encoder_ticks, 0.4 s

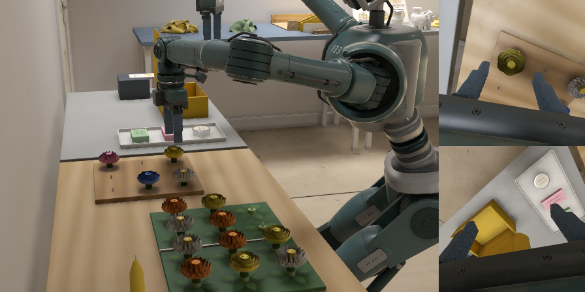R joints 133 23 -114 74 -52 97 -135, 490 -137 272, 0 0 -100, 0 100 0, 110. L joints 111 42 -109 90 -74 86 -101, 502 228 88, -1 1 -100, -57 82 1, 66. Torso joints 259. Base. Camera 73 1554 529, 22 -92 -32, -97 -23 0
3562,2311,754,2887,1461,3157,509,110,3310,2530,806,3077,1201,3027,904,66,259,0,0,2048

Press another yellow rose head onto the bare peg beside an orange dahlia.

3563,2313,754,2888,1461,3156,509,110,3262,2535,793,3091,1163,2977,913,66,259,0,0,2048
